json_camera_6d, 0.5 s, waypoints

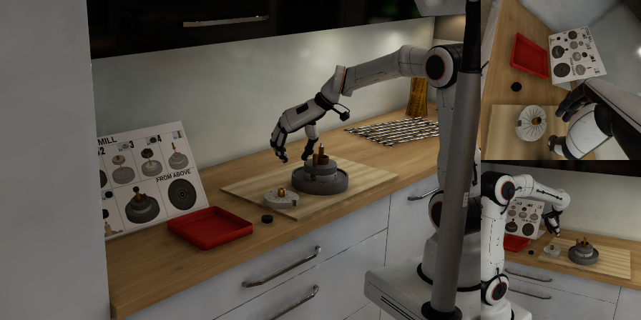R 174 -14 1935, -2 80 59, -100 3 -7, 43, tips 21 34 176, 30 98 178, 6 98 178, -18 99 173, -39 102 155. Base. Camera 783, 0 -95 -32
{"arm": {"position": [0.174, -0.014, 1.935], "rotation": [0.076, 0.593, -0.802, -0.997, 0.030, -0.072], "gripper": 0.043, "thumb": [0.021, 0.034, 0.176], "index": [0.030, 0.098, 0.178], "middle": [0.006, 0.098, 0.178], "ring": [-0.018, 0.099, 0.173], "little": [-0.039, 0.102, 0.155]}, "base": [0.000, 0.000, 0.000]}

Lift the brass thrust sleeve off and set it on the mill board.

{"arm": {"position": [0.257, -0.074, 2.043], "rotation": [0.021, 0.774, -0.632, -1.000, 0.011, -0.020], "gripper": 0.043, "thumb": [0.021, 0.035, 0.176], "index": [0.030, 0.098, 0.178], "middle": [0.006, 0.099, 0.178], "ring": [-0.018, 0.099, 0.173], "little": [-0.039, 0.102, 0.155]}, "base": [0.000, 0.000, 0.000]}
